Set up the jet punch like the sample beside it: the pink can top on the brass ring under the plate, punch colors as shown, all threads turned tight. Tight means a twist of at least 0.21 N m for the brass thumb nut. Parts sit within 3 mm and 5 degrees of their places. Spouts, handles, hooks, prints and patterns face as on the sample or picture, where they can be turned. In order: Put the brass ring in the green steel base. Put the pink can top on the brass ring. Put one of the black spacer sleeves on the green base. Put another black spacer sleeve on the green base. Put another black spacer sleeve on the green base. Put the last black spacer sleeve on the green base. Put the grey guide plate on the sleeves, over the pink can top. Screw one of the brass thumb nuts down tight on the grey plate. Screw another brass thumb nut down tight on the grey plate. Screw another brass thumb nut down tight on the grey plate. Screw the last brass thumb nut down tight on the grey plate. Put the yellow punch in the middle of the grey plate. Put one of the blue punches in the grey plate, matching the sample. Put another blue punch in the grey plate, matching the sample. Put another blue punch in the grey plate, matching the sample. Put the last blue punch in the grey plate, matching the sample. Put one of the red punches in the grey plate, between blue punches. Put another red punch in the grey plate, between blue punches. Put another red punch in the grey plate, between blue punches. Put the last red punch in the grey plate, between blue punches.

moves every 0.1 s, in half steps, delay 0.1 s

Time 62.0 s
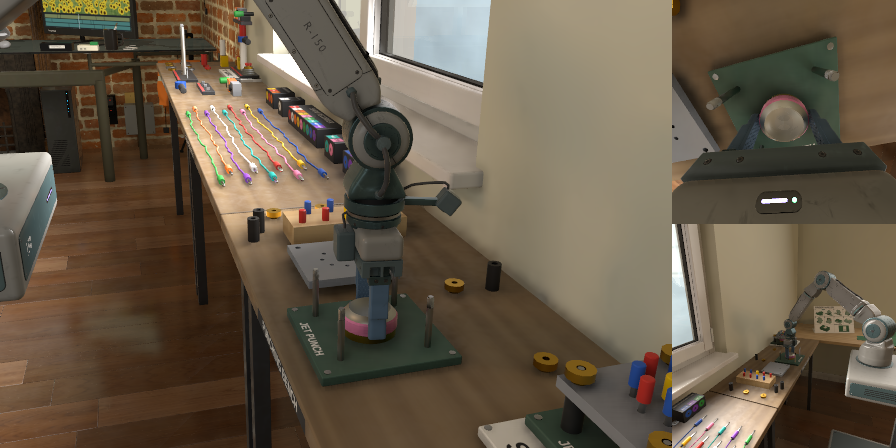C520 R510600434500600500515500401070e455473430

hold
hold
hold
R500490500
R500470500
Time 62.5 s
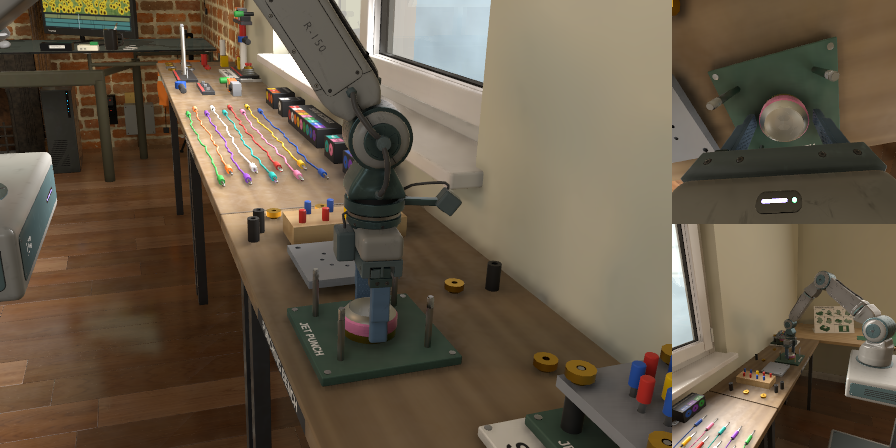C520 R510600434500600500515500401082e455473430

R505446505
R515430510500500498500
R529430523501498496500
R549438538501496494500
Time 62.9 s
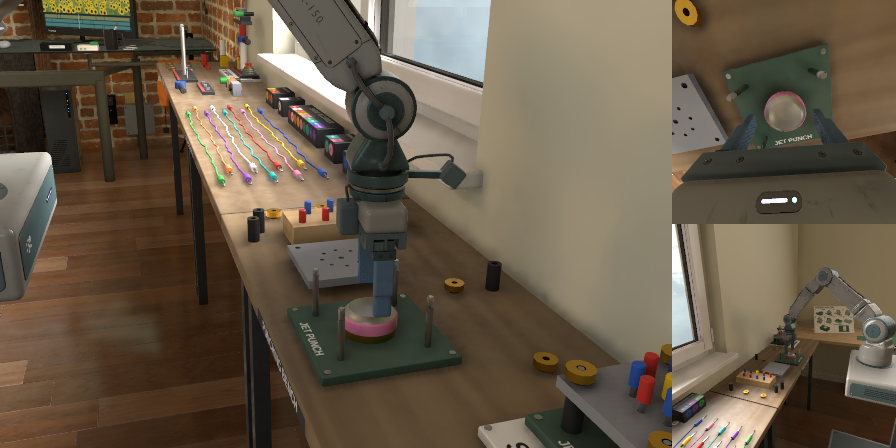C520 R512590435500600500515500401082e451468431

R564460553501494492497
R575484561502492490500
R579504563502492490497
R581516564502492488500
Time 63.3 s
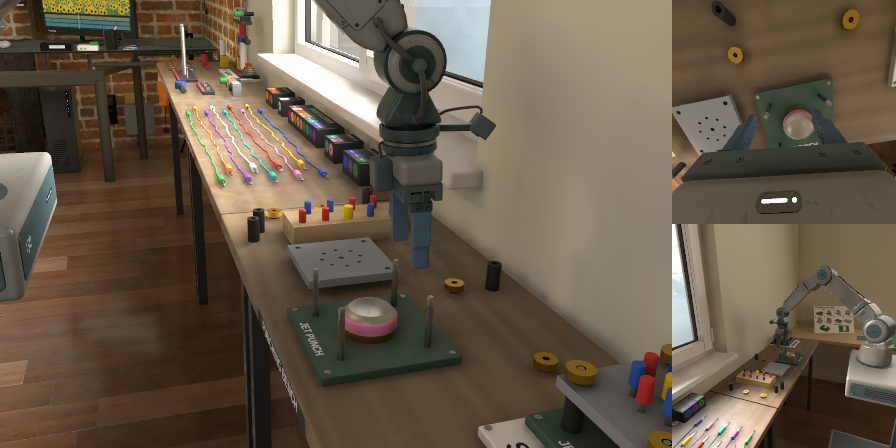C520 R524581445506600501519500402079e452468436

R581524566504492488497
R583526566504492488500
R581528564502494488497
R577528561502494488500
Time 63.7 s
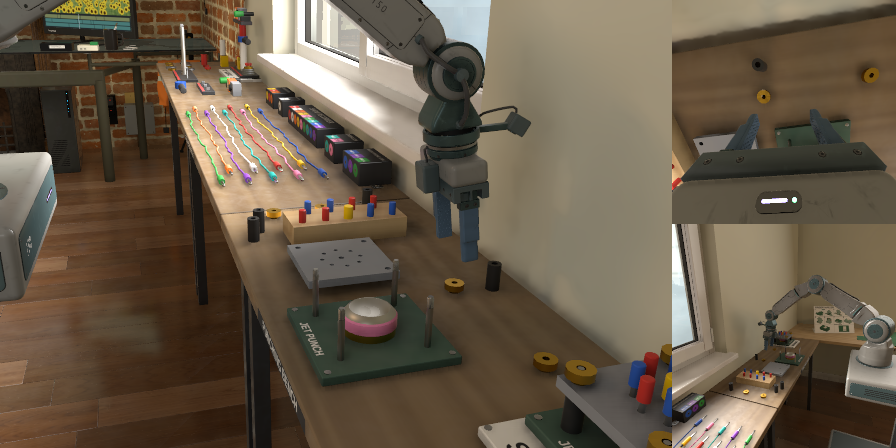C520 R544586461514599504525500403070e463485445

R565528551504494490497
R547528536503494494500
R527520521501498496497
R511508510
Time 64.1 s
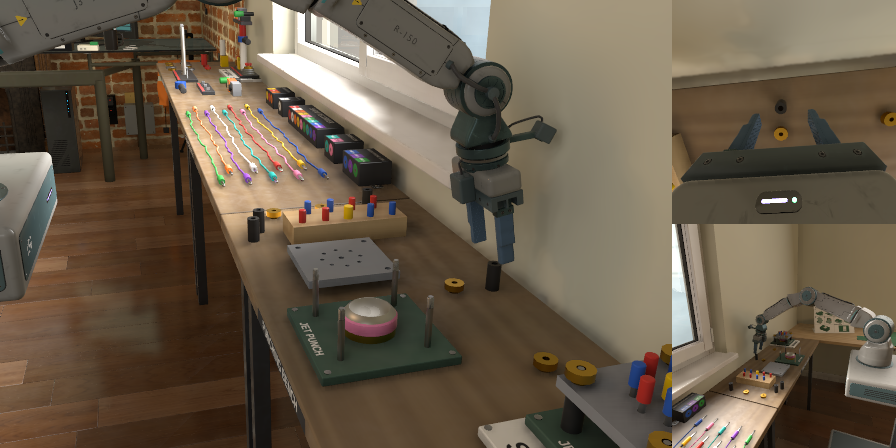C520 R556592470518598506529500404067e467496449

R502500502500500498497
hold
R500500498500500500497
hold
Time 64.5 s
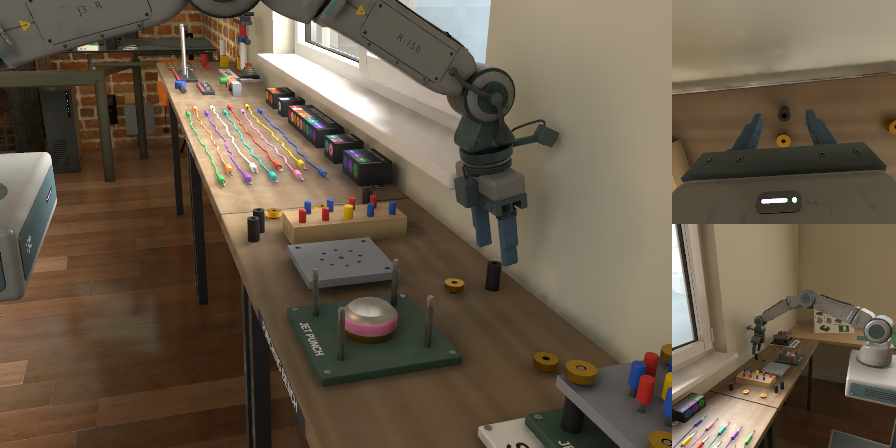C520 R557593471520598506529500404061e468497450

R500500500500500500497
hold
R500500500500500500497
hold
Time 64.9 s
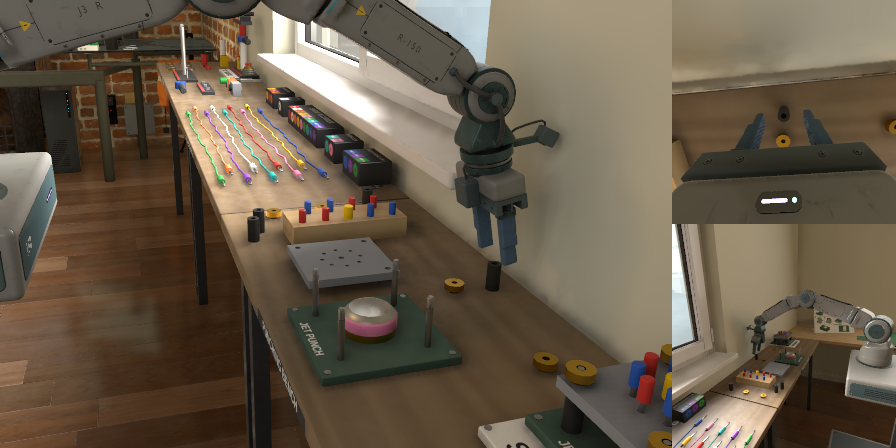C520 R557593471520598506529500404055e468498450

R500500500500500500488
R500518500
R502548502
R502554502
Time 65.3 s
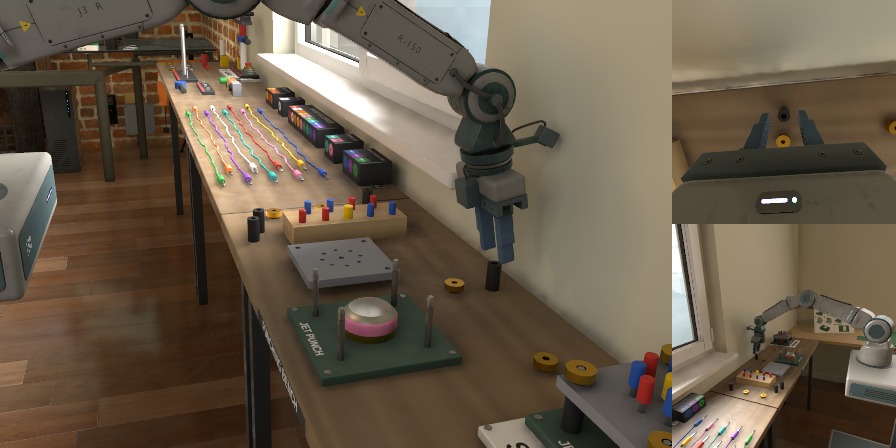C520 R557594471520598506529500404040e468498450

R500532500
hold
R500500500
R500500500500500500460
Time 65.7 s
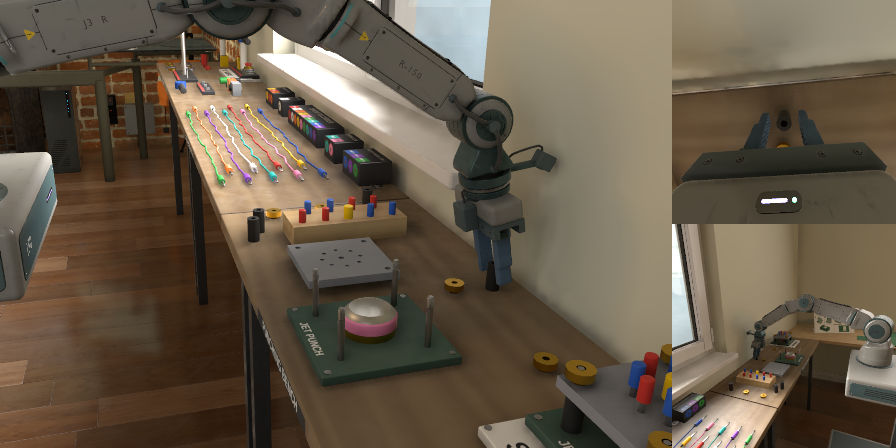C520 R557601471520598506529500404040e469503451

hold
hold
R500500500
hold
R494490497
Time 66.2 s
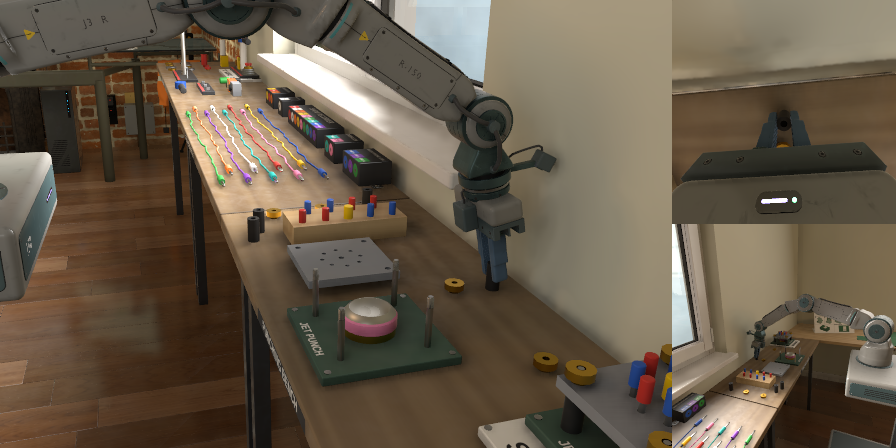C520 R557602471520598506529500404018e469503451

R485476492
R468462483e480438474
R448456473
R433454465
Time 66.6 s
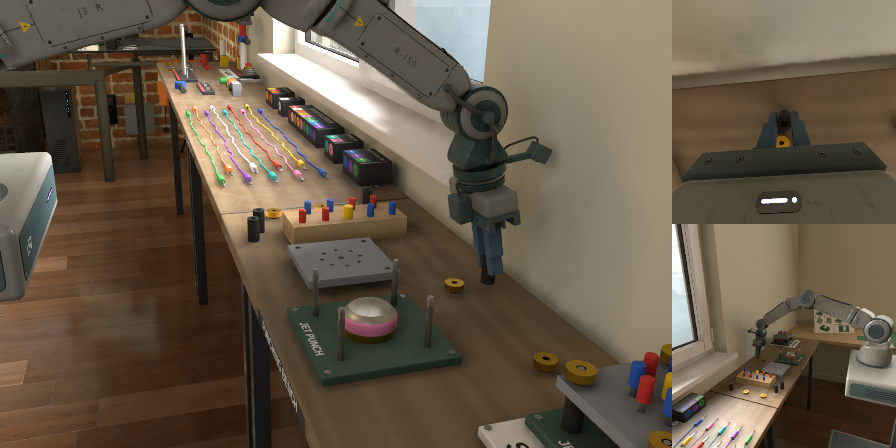C520 R554597469520598506529500404018e467496448

R425456460
R424458457
R421456459
R423460459
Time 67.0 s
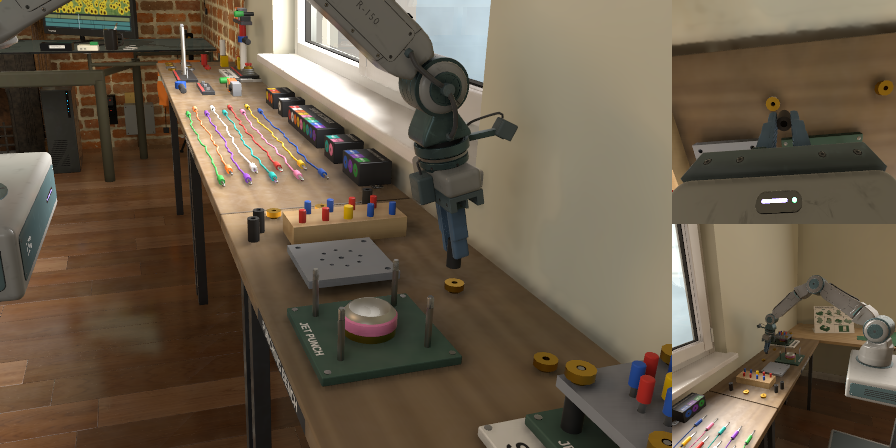C520 R539588461520598506529500404018e458477442

R425466460
R437478466
R453492474
R474502486
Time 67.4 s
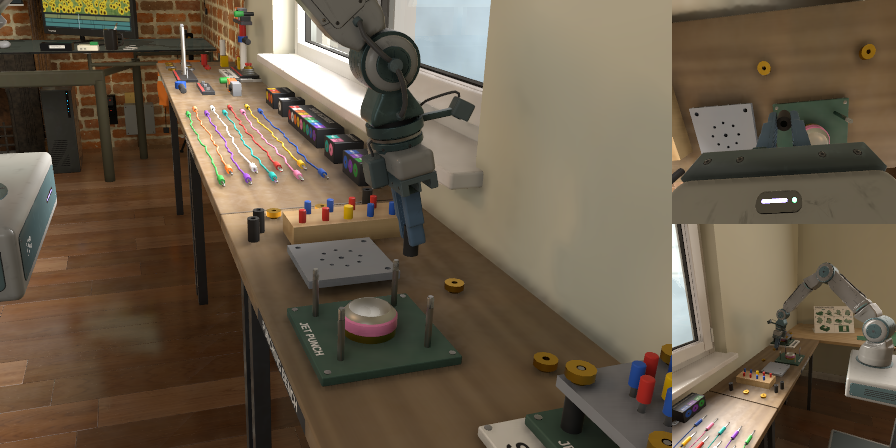C520 R523580453520598506529500404018e448463436

R491502494
hold
R500500500
hold
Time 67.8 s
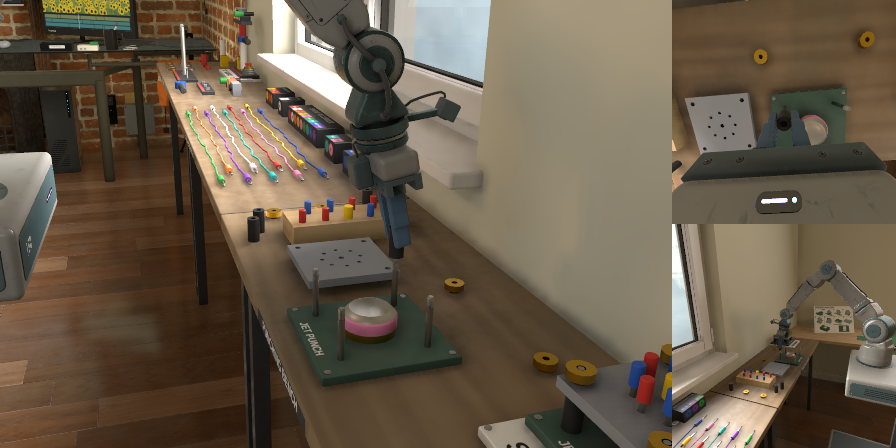C520 R520581451520598506529500404018e446461435

R500502500
R502504500
R502508500
R502512500
R502512500
